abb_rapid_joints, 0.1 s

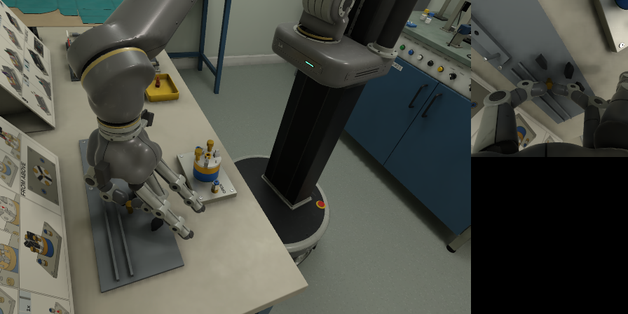R joints -5 63 28 60 -49 75 -119, 736 230 881, 0 0 -100, -65 76 0, 7, tips 0 -17 159, 30 125 157, 0 14 160, -30 124 157. Torso joints 774. Base. Camera 841 601 1357, -51 -55 -66, -81 56 16
MoveAbsJ [-5.0,62.9,28.1,60.0,-48.7,74.5,-119.2], vmax, fine, tool0;
g_MoveTo 7.1;
Set_thumb [0.0,-16.6,158.6];
Set_index [30.3,125.0,156.5];
Set_middle [0.0,13.8,160.5];
Set_ring [-30.3,124.4,157.3];
Set_torso [773.7];
Set_base [0.0,0.0,0.0];

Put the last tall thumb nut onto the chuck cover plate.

g_MoveTo 0.0;
Set_thumb [0.0,-15.6,156.6];
Set_index [30.3,123.0,158.5];
Set_middle [0.0,9.8,158.5];
Set_ring [-30.3,124.3,157.7];
Set_base [0.2,0.1,0.0];
